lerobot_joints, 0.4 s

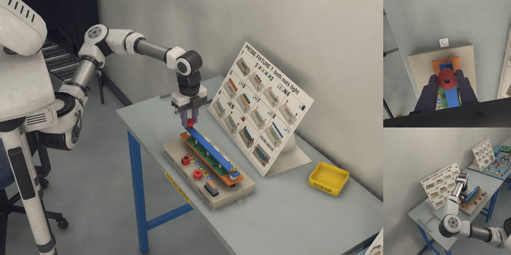R joints -56 114 78 113 63 91 -163, 660 -43 121, 0 0 -100, 97 22 0, 30. Torso joints 536. Base. Camera 178 -1259 1097, 30 74 -61, 93 -37 0
{"j1.pos": -56.2, "j2.pos": 113.9, "j3.pos": 77.5, "j4.pos": 112.8, "j5.pos": 63.4, "j6.pos": 91.4, "j7.pos": -162.5, "grip.pos": 28, "t1.pos": 536.1, "forward.pos": 0.0, "left.pos": 0.0, "turn_left.pos": 0.0}

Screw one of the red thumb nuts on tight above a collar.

{"j1.pos": -53.9, "j2.pos": 105.6, "j3.pos": 72.8, "j4.pos": 112.8, "j5.pos": 68.7, "j6.pos": 98.9, "j7.pos": -110.4, "grip.pos": 0, "t1.pos": 536.3, "forward.pos": 0.0, "left.pos": 0.0, "turn_left.pos": 0.0}
